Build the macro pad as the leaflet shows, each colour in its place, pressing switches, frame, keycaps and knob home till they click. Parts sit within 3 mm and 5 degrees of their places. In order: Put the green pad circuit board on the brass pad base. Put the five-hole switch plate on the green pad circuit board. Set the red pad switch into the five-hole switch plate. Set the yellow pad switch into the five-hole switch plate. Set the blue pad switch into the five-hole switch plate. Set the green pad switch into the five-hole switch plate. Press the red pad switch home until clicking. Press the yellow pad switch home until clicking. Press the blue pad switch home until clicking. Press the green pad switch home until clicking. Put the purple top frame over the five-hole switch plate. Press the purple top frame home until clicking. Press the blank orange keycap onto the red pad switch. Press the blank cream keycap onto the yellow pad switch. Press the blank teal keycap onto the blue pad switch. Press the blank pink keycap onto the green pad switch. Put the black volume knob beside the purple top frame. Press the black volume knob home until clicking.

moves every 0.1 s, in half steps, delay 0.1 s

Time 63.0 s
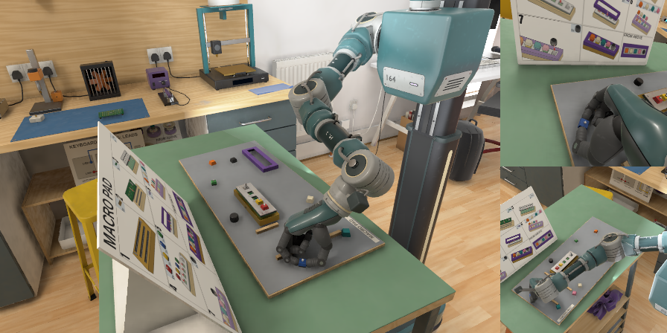C529 R520625367492595471403500525004t518532607i519558609m507544574r490540566l478539560e536570457

hold
Rt501504498i501496498m500500497r500500497
Rm500500497r500500497l500500498
Rm500500497r500500497l500500498
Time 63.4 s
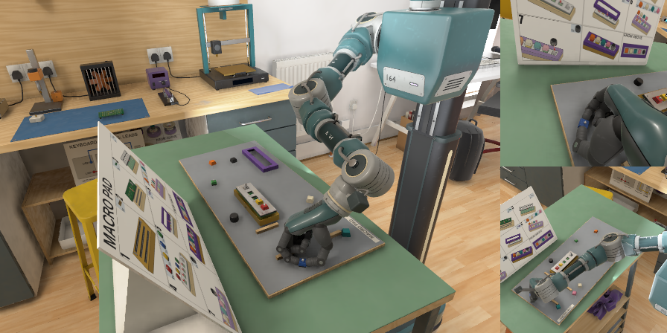C529 R520625367493595471403500525003t518533606i518558608m507544570r490540563l479540557e536570457

Rm500500497r500500497l500500498
Rm500500497r500500497l500501498
R501498502
R501482502m500501498r500501498l500501498
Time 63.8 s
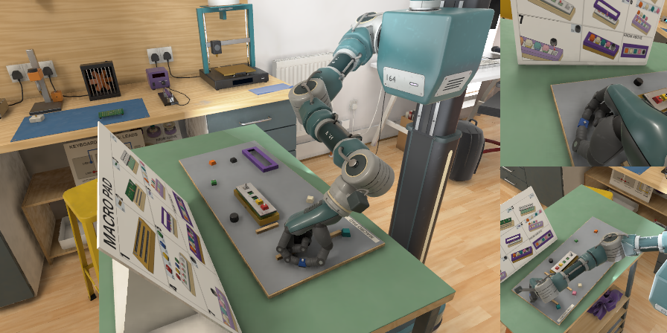C529 R520625367493595471403500525003t519533606i519558608m507544566r490540559l478540554e536570457

R500462504
R493442519500494500500e466474521
R484438536500486500500t499502499r499502499e444472545
R472456562500476500500e427484575
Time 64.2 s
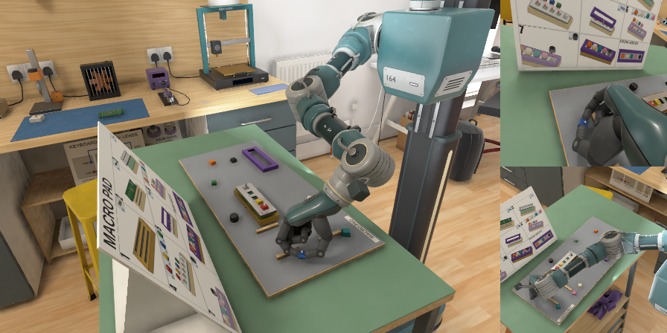C529 R519616369493595470402500522003t519533606i519558608m507545565r490541558l478541552e529566462

R465480579500468500500e423496602
R460492588500464500500e427498615
R462496587500464500500e439498618
R461496585502464499500e449492620
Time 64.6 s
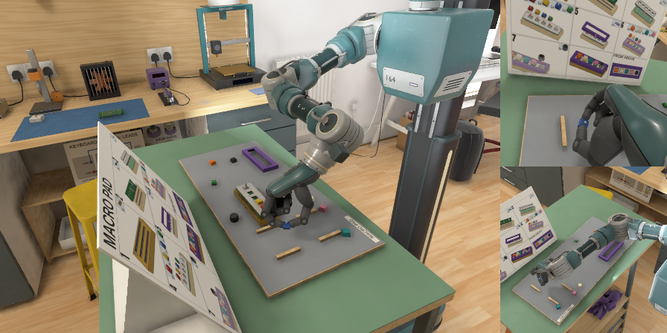C529 R511612386500595469400500499003t518533606i519558608m507545565r490543557l478541552e514565485

R463496584502464499500e460488619
R463496584500464500500e470486621
R462498583500466500500e479484617
R464504577500470500500e488484608
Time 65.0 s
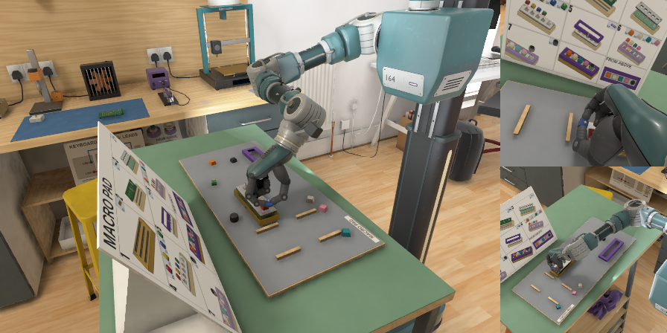C529 R503611404508595470404500473003t518533606i519558608m507545565r490543557l478541552e507562510

R469508568502474499500
R475510554502480499500
R483510539500486500500
R493508521500492500500
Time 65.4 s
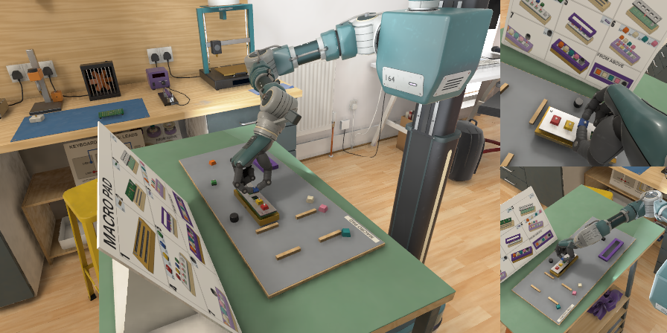C529 R496613417513595473410500457003t518533606i519558608m507545565r490543557l478541552e507560525

hold
hold
hold
R505502493501500502500
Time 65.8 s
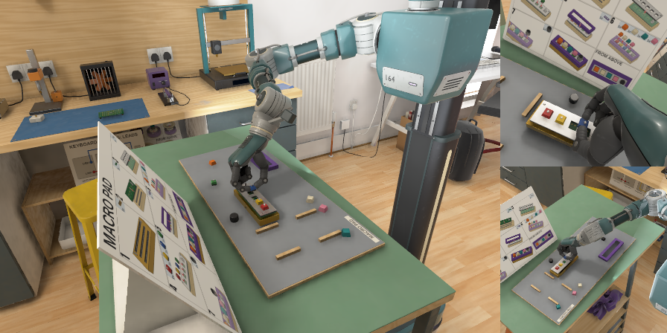C529 R496614419514595473411500455003t518533606i519558608m507545565r490543557l478541552e507560527

R509504487503498505500
R510506484504496505500
R509506487504496505500
R505508493502498504500
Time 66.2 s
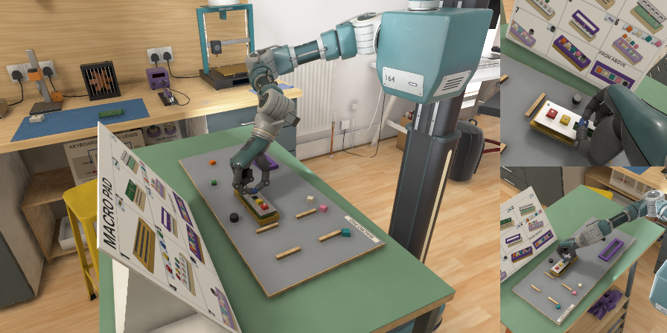C529 R497615417512596475412499453003t518533606i519558608m507545565r490543557l478541552e506561523

R504510498
R502510499
R504506498
R504504498
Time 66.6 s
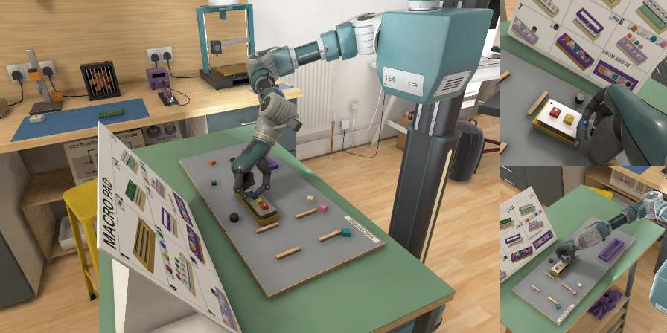C529 R497617416511596475412498453003t518533606i519558608m507545565r490543557l478541552e507562523

R502504499
R502506499
R503506501
hold
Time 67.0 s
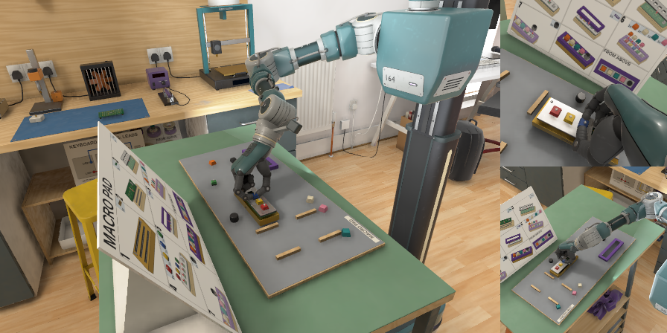C529 R497618416511596475412498453003t518533606i519558608m507545565r490543557l478541552e507563523

hold
hold
R502500499t500501500i500497499
Rt500500501i500499500
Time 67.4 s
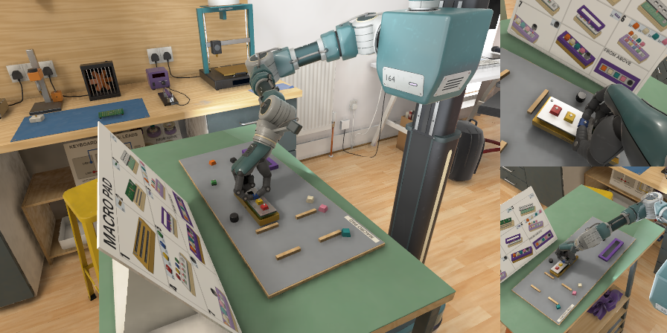C529 R497618416511596475412498453003t518534606i519558608m507545565r490543557l478541552e507563523

Rt500499500i500501500
Rt500498500i500502500
R504500498t500497500i500503500
Rt500496500i500504500
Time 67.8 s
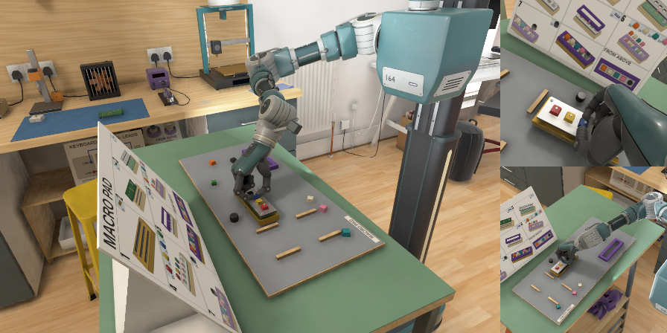C529 R497618416511596475412498453004t519532606i518559608m507545565r490543557l478541552e507563523

R504498498t500495502i500504500
R502492499t500496501
R501478502t499493500i499505499m500499504r500498503l500500502
R495466507501502502500t499496499m500500506r500498504l500500503
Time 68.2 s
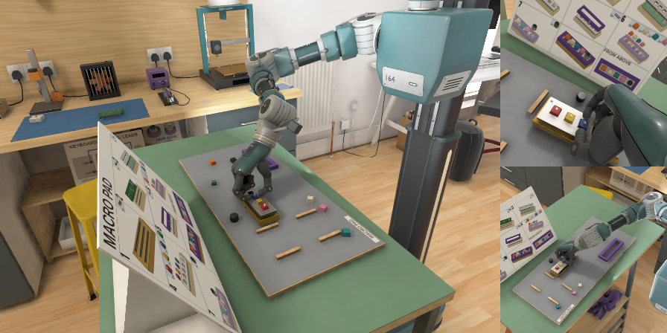C529 R497617416511596476412498453012t519527607i518564608m507545565r490542557l478541552e507562523

R473472531503508501500t499500500i499503500m500499507r501497504l500500503e496474524
R451486555505514502500m499500505r500500505l500500503e499474538
R437496568507518501500r500500504l501498504
R436502569507518501500m500500502r500501503
